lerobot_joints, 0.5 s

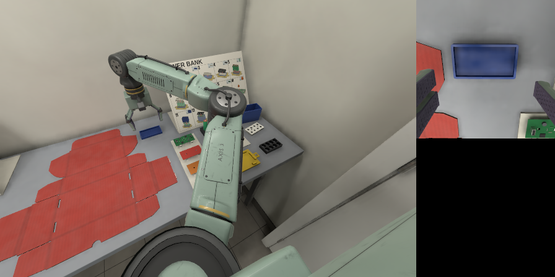R joints 40 102 -83 82 101 -98 39, 797 24 72, 0 0 -100, 9 -100 0, 106. Torso joints 559. Base. Head -22 46. Camera 231 -31 490, 65 -26 -72, -38 -93 0
{"j1.pos": 39.9, "j2.pos": 102.3, "j3.pos": -83.0, "j4.pos": 82.4, "j5.pos": 101.4, "j6.pos": -98.3, "j7.pos": 38.9, "grip.pos": 88, "t1.pos": 558.8, "forward.pos": 0.0, "left.pos": 0.0, "turn_left.pos": 0.0, "pan.pos": -22.3, "tilt.pos": 45.8}

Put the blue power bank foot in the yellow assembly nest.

{"j1.pos": 38.8, "j2.pos": 98.7, "j3.pos": -85.7, "j4.pos": 81.7, "j5.pos": 98.1, "j6.pos": -95.4, "j7.pos": 37.9, "grip.pos": 88, "t1.pos": 558.9, "forward.pos": -0.1, "left.pos": -0.1, "turn_left.pos": 0.0, "pan.pos": -22.2, "tilt.pos": 45.8}
